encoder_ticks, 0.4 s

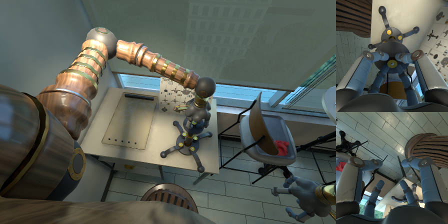R joints 107 88 -129 134 59 -65 -55, 304 -500 1128, 0 0 -100, 0 100 0, 80, tips 0 -50 179, 50 0 179, 0 50 179, -50 0 179. L joints 27 85 -109 118 77 -76 -18, 513 3 1205, 0 0 -100, 38 93 0, 34, tips 0 27 178, 26 0 178, 0 -27 179, -27 0 179. Torso joints 670. Base. Camera 102 18 1901, 52 17 -84, 31 -95 0
3266,3049,584,3575,2723,1309,1421,80,0,-50,179,50,0,179,0,50,179,-50,0,179,2351,3018,813,3392,2920,1182,1840,34,0,27,178,26,0,178,0,-27,179,-27,0,179,670,0,0,2048

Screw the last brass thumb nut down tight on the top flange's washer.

3266,3048,583,3574,2722,1309,1420,79,0,-50,179,50,0,179,0,50,179,-50,0,179,2367,2965,848,3390,2892,1126,2342,34,0,27,178,27,0,179,0,-27,179,-27,0,179,671,0,0,2048
